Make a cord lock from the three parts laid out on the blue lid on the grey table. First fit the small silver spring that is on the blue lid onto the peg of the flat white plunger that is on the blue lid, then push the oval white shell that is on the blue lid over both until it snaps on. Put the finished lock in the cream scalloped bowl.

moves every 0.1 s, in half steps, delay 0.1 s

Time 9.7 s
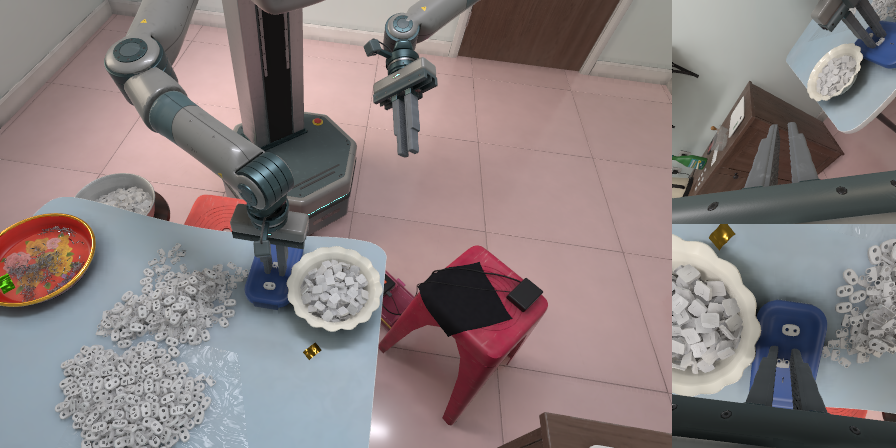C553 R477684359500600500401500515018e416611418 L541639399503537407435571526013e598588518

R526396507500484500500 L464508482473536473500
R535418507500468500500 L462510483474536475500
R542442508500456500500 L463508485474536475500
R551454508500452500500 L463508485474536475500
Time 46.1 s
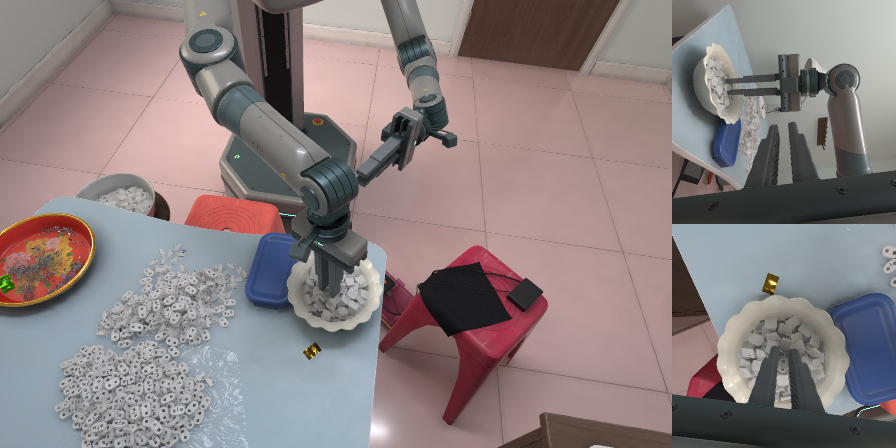C553 R505680345504599490422510561015e449606420 L518648390438500422500400500014e565663526

hold
R501496506
hold
hold
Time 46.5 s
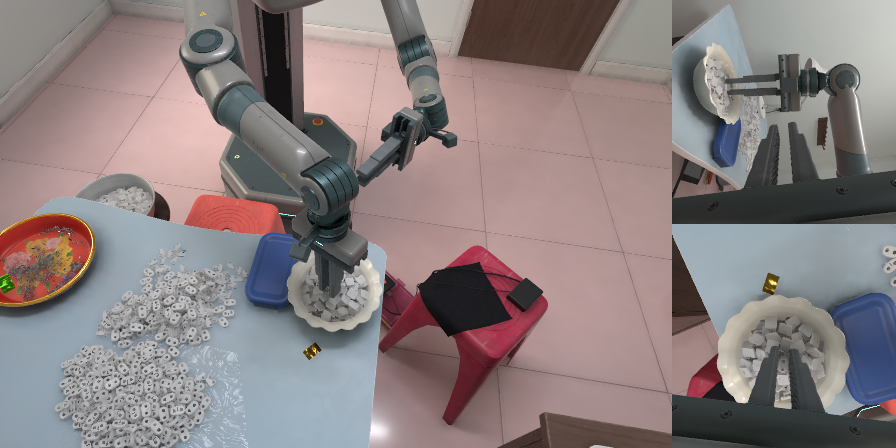C553 R505680346504599490422510561015e449606420 L518648390438500422500400500014e565663526

hold
hold
hold
hold
R498496505500500500512
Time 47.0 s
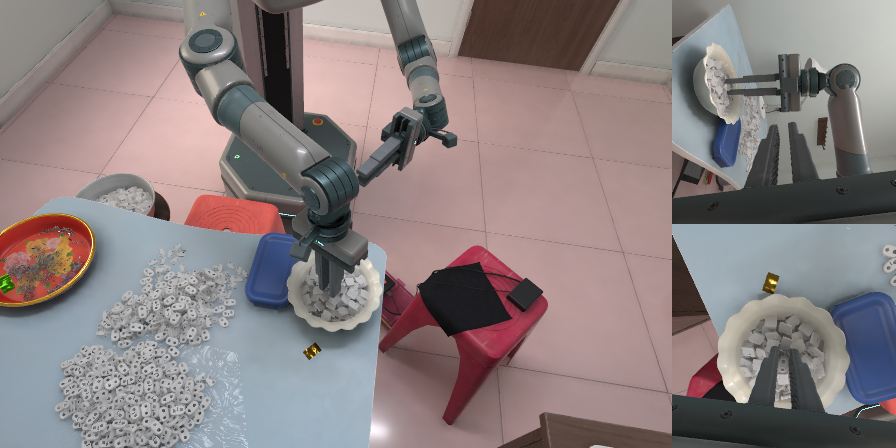C553 R505680346504599490422510561015e449606420 L518648390438500422500400500014e565663526

hold
hold
hold
hold
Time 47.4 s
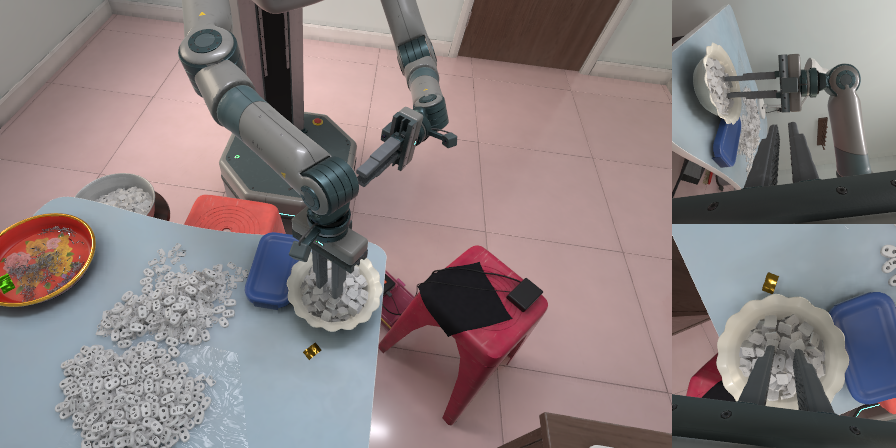C553 R505680346504599490422510561027e449606420 L518648390438500422500400500014e565663526

hold
R500492504
R500476504
R500456504
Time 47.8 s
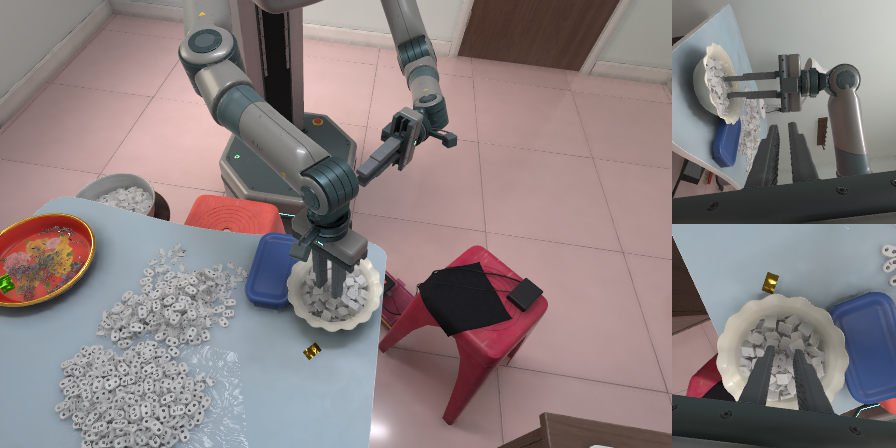C553 R505679346504599490422510561027e449606420 L518648390438500422500400500014e565663526

R497430508
R494412514
R491402522
R489404526
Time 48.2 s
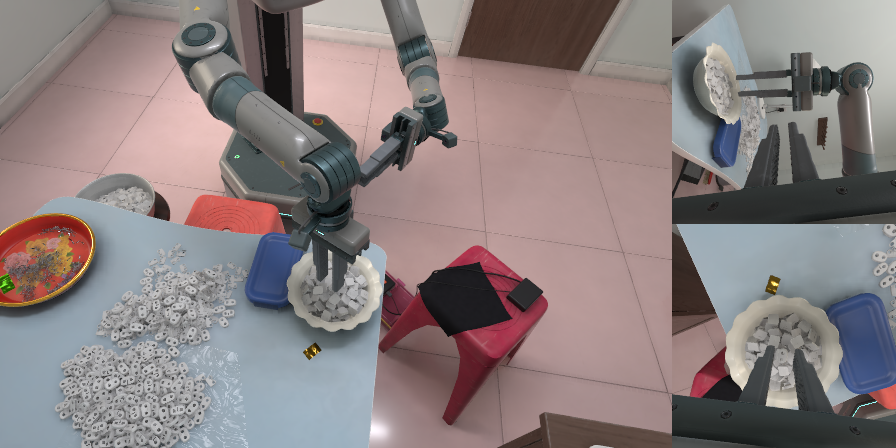C553 R505671346504599490422510561027e446602419 L518648390438500422500400500014e565663526

R489420526
R490440521
R494466514
R497482508
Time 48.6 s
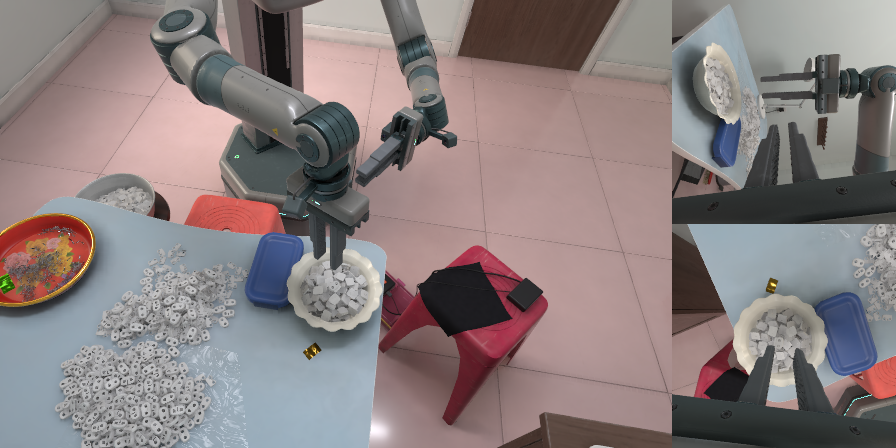C553 R503657350504599490422510561027e439597417 L518648390438500422500400500014e564663526

hold
hold
hold
hold
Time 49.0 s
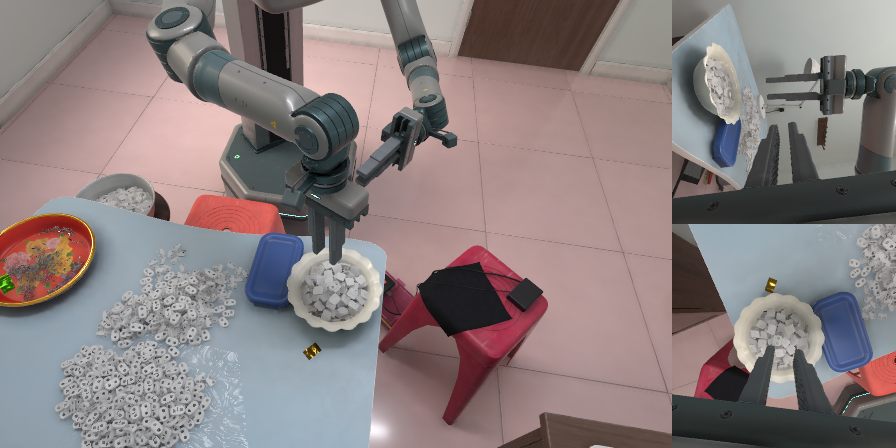C553 R503656350504599490422510561027e439596417 L518648390438500422500400500014e564663526

hold
hold
hold
hold
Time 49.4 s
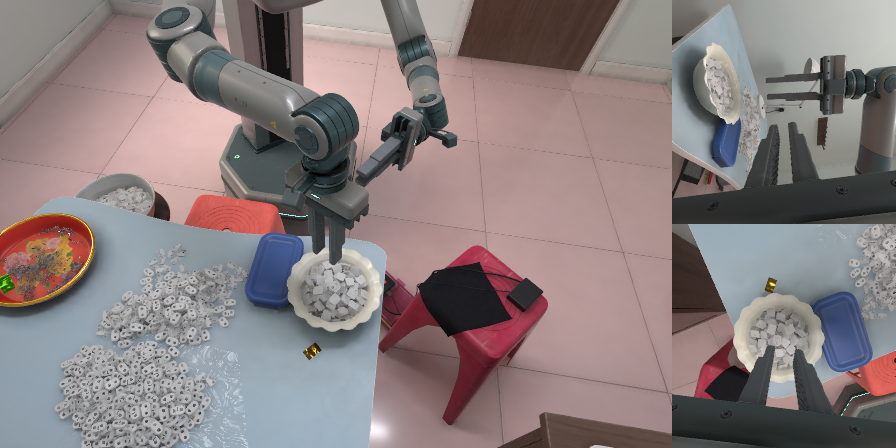C553 R503656350504599490422510561027e439596417 L518648390438500422500400500014e565663526

hold
hold
hold
hold
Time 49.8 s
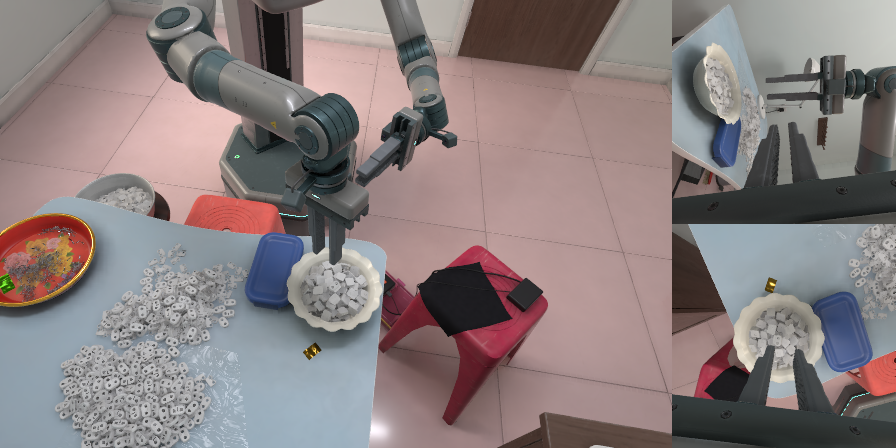C553 R503656350504599490422510561027e439596417 L518648390438500422500400500014e565663526

hold
hold
hold
hold
hold
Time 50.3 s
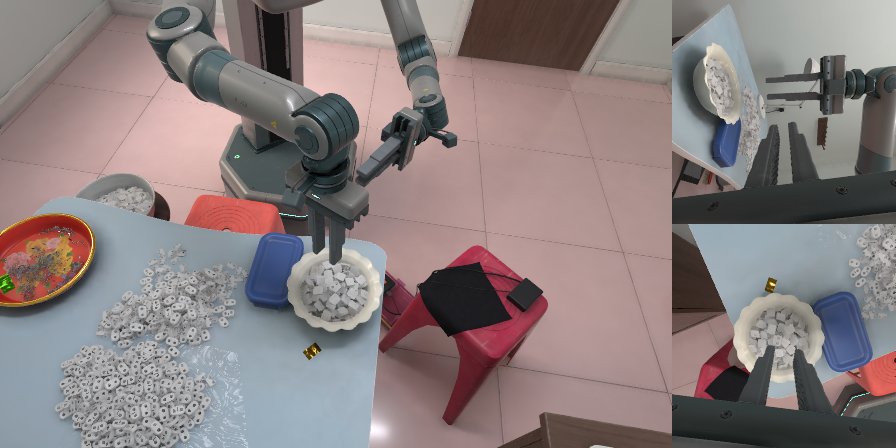C553 R503656350504599490422510561027e439596417 L518648390438500422500400500014e565663526

hold
hold
hold
hold
hold
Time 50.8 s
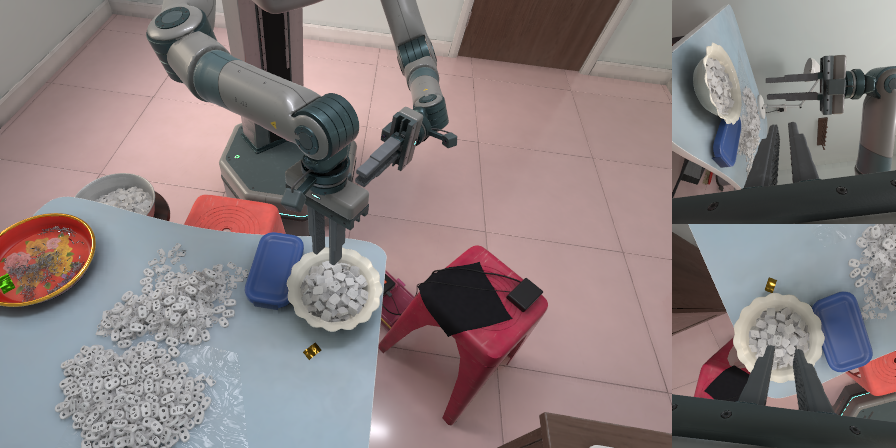C553 R503656350504599490422510561027e439596417 L518648390438500422500400500014e565663526

hold
hold
hold
hold
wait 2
